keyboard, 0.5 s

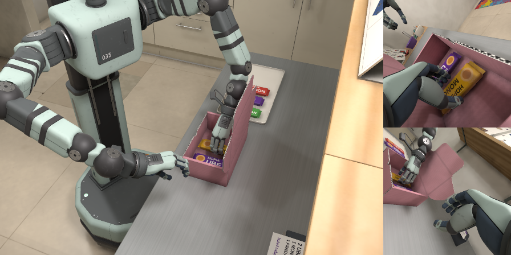R -51 791 656, 41 90 14, 85 -43 30, 30, tips 13 18 104, 18 60 105, 3 60 105, -10 61 102. L 82 930 889, 0 100 0, 46 0 89, 45, tips 14 -10 104, 18 -67 105, 4 -67 105, -10 -64 101. Base. Camera 1779, -1 69 72, 100 1 0

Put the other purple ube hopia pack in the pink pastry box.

L> d6 r76 w29 z8 thumb -1 0 0 index 0 -1 0 ring 0 -3 1
